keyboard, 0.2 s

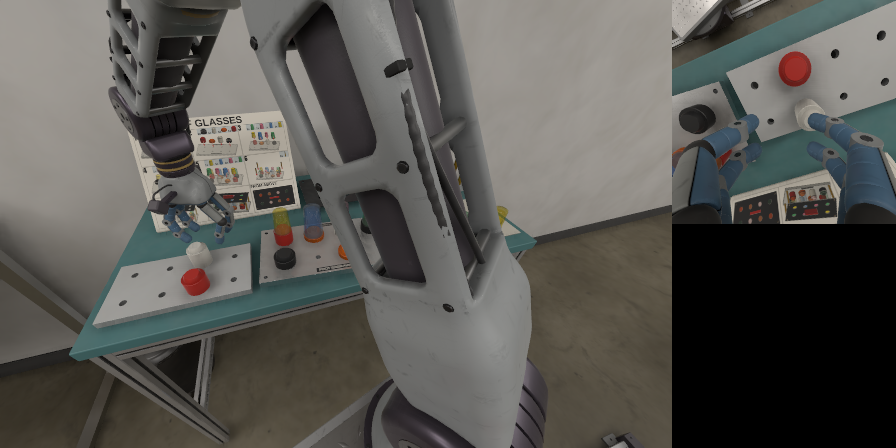R -285 355 405, 0 100 0, -100 0 5, 54, tips 19 -35 146, 18 35 146, -18 35 146, -18 -35 146. Base. Camera 467, 0 64 77, 100 0 0

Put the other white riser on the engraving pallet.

> a30 f6
